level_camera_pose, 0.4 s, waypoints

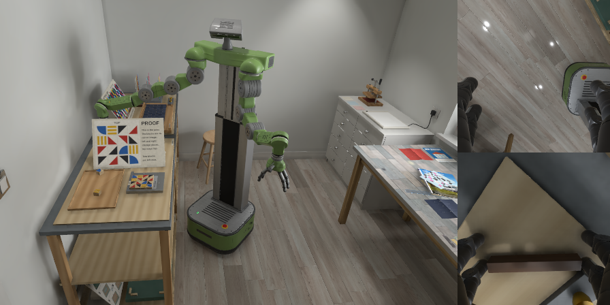R -778 1067 1922, 0 100 0, 66 0 75, 113, tips 18 -65 147, 18 64 147, -18 66 146, -18 -66 146. L 284 953 1347, 0 100 0, -83 0 55, 126, tips 18 74 147, 18 -74 147, -18 -74 147, -18 74 147. Base. Camera 1094, 3 50 86, 100 -5 0
R305767730500600500566500575113t500500500i500500500m500500500r500500500 L571738587500600500417500555126t500500500i500500500m500500500r500500500 B500500500

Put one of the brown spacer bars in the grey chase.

R305763730500600500566500575098t500505502i500490503m500488503r500513503
